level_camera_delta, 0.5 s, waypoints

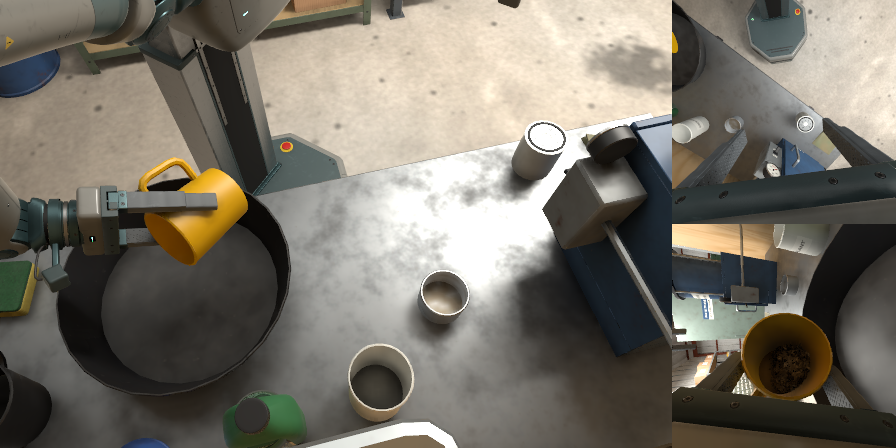R -218 636 352, 90 37 24, -38 92 1, 99. L 230 370 555, 0 100 0, 53 0 85, 128. Camera 1697, -2 88 47, 100 2 0

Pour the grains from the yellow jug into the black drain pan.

R501491501556513487490 L500500500
